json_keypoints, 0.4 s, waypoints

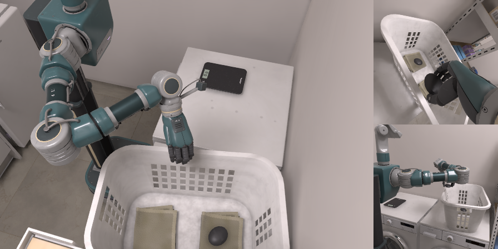R 500 -311 332, -8 -1 -100, 62 -78 -4, 56, tips 15 12 124, 21 83 126, 4 83 125, -13 78 122, -28 80 109. Camera 652 -788 1194, -15 55 -82, 96 27 0
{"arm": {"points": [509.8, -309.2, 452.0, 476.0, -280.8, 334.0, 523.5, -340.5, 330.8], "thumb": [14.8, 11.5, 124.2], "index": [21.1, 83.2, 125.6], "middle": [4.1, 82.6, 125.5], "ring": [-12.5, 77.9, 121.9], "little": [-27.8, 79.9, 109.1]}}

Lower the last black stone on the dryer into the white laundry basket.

{"arm": {"points": [498.2, -393.7, 419.4, 474.8, -362.7, 301.6, 499.3, -420.0, 298.2], "thumb": [14.9, 17.8, 124.2], "index": [20.9, 79.9, 125.5], "middle": [4.2, 79.1, 124.8], "ring": [-12.6, 78.1, 121.8], "little": [-27.6, 81.3, 109.1]}}
